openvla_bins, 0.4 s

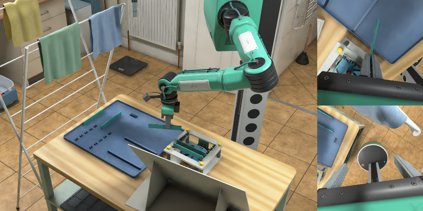R -114 -460 1899, 0 82 58, -6 -58 81, 110. L 40 81 1672, -1 81 58, 11 -58 81, 3. Base. Camera 2018, 1 -82 -58

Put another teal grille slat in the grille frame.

128 128 128 128 128 128 255 188 148 92 127 182 167 0 128 128 128
